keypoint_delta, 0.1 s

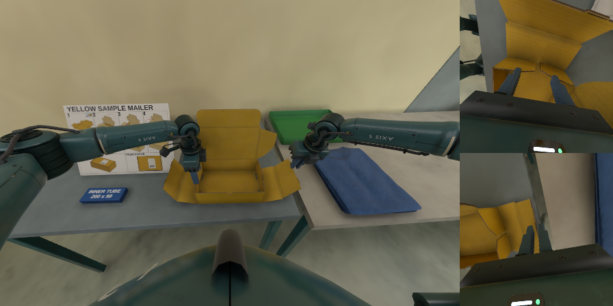R 255 438 405, -10 97 20, 99 10 4, 10. L -127 459 379, 0 100 -1, -5 1 100, 61. Base. Head 0 43. Camera 543, 0 68 73, 100 0 0

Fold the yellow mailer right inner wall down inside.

R539535503482496498482501498 L499511501500501502500499493 B500500500
